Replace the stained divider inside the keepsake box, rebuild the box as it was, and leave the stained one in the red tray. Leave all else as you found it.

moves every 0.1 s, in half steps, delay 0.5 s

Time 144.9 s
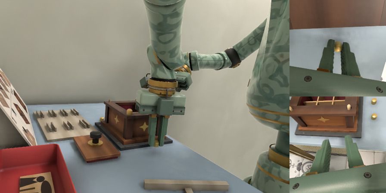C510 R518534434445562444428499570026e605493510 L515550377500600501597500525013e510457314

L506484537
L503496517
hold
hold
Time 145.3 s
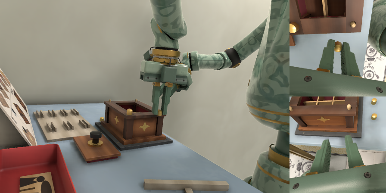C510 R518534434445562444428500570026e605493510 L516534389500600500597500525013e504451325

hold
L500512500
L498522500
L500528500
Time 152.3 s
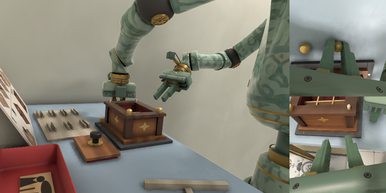C510 R518534434445562444428499570026e605493510 L483558436500600500597500525013e506471375

L543404475
L559424465
L563450462
L552476468e493470470
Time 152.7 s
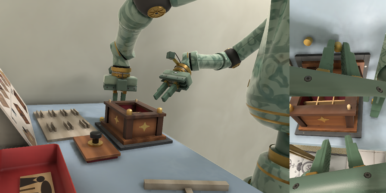C510 R518534434445562444428500570026e605493510 L484550436500600501597500525013e505467373

L536492480
L520500491
hold
hold
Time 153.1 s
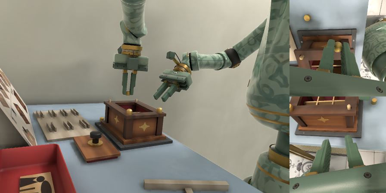C510 R518534434445562444428499570026e605493510 L495532429499600501597500525013e499454360

hold
L500512498
L498522498
L498528498
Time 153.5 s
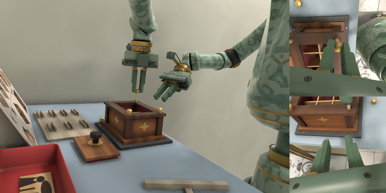C510 R518534434445562444428499570026e605493510 L499530427500600501597500525013e499452358

L500526500
L502524500
L502520500
L500512500
L500506500
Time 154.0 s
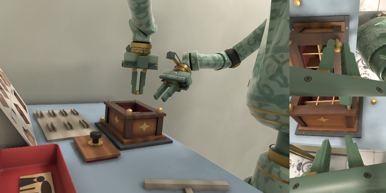C510 R518534434445562444428499570026e605493510 L499533426500600500597500525013e499454358

hold
hold
L500514500
L500522500
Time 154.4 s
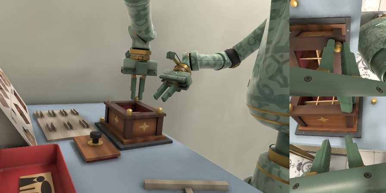C510 R518534434445562444428499570026e605493510 L499537426500600500597500525013e499456359

L502530498
L501538496
L501538496
L501534496
L501524496
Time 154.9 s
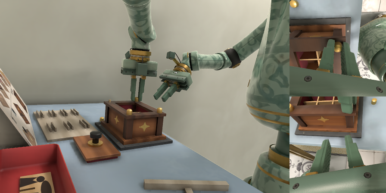C510 R518534434445562444428499570026e605493510 L499537427500600501597500525013e500456359

L501516496
L501508496
L501502496
L501500496
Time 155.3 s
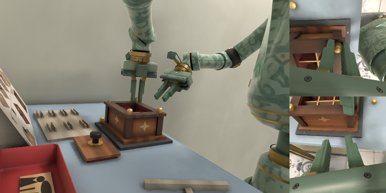C510 R518534434445562444428499570026e605493510 L499538427499600501597500525013e500457360

hold
hold
hold
L500500500500500500513
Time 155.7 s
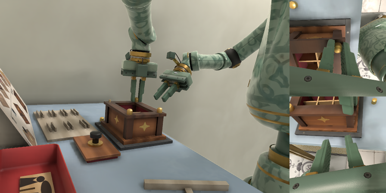C510 R518534434445562444428499570026e605493510 L499538427500600501597500525013e500457359

hold
hold
hold
hold
hold
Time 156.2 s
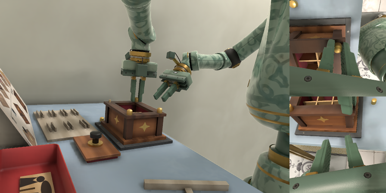C510 R518534434445562444428499570026e605493510 L499538427500600501597500525013e500457359

L502490498
L500474498
L496450499
L486438502
L453474504
L419524509498500500500
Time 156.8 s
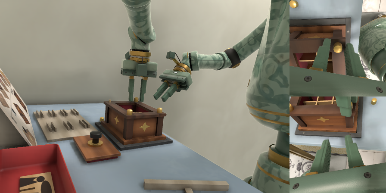C510 R518534434445562444428499570026e605493510 L499537427500600501597500525026e499456359

L403564510
L405576508
L422578507
L440572506
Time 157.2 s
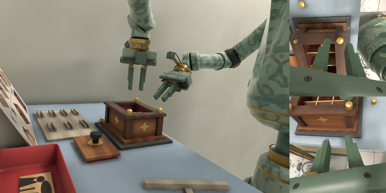C510 R518534434445562444428499570026e605493510 L495528427500600501597500525026e499451358

L465558502
L484540499
L496522499
hold
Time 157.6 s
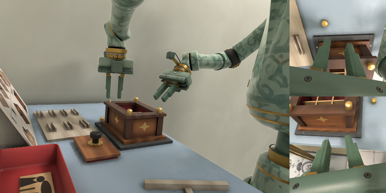C510 R518534434445562444428500570026e605493510 L478539428501600500597499525026e500458364

hold
hold
L498512500
L498520500
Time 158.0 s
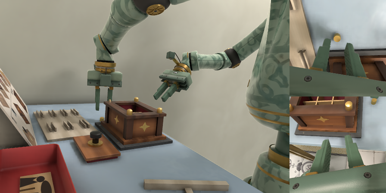C510 R518534434445562444428499570026e605493510 L471550429500600500597500525026e504467371

L500530498
L500534498
L500532500
L500524500
L500514500
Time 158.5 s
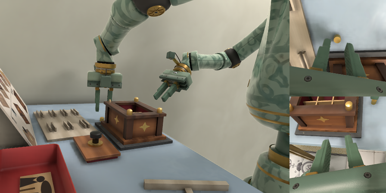C510 R518534434445562444428499570026e605493510 L471550429500600500597500525026e504467371

hold
hold
L502502500500500500474
hold
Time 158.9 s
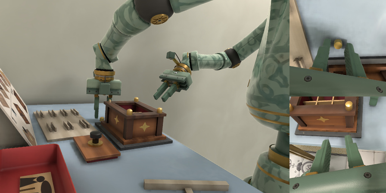C510 R518534434445562444428499570026e605493510 L471557429500600500597500525026e506472374

hold
hold
hold
hold
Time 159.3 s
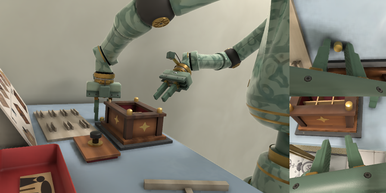C510 R518534434445562444428499570026e605493510 L471558429500600500597500525023e507472374

L500490500
L500474498
L503450496e480460474
L506428491e474446463
L512410478e473436447
L518404465
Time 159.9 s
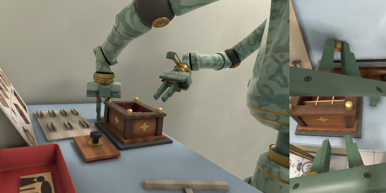C510 R518534434445562444428499570026e605493510 L471558429500600500597500525013e507472374

L527420450
L532446445
L526472452
L518490467
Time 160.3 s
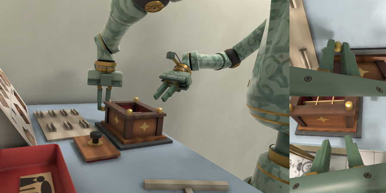C510 R518534434445562444428500570026e605493510 L472546428499600500597500525013e503465369

L511498484
hold
hold
hold
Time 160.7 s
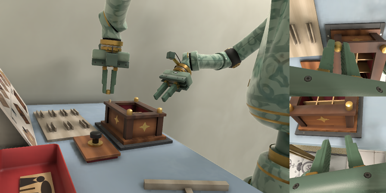C510 R518534434445562444428499570026e605493510 L478531417500600501597500525013e499454351

L500512498
L501520496
L501526496
L500526500
L502526500
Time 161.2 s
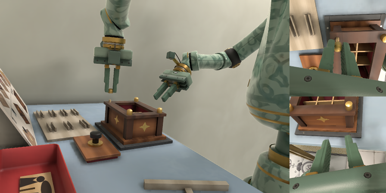C510 R518534434445562444428499570026e605493510 L479530415500600500597500525013e499453349

L502522500
L500514500
hold
hold
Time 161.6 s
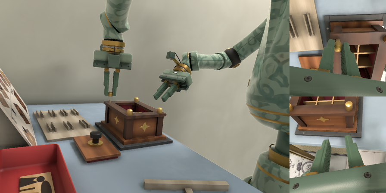C510 R518534434445562444428499570026e605493510 L479534414500600500597500525013e499456350

L500514498
L500522498
L502532498
L503538496
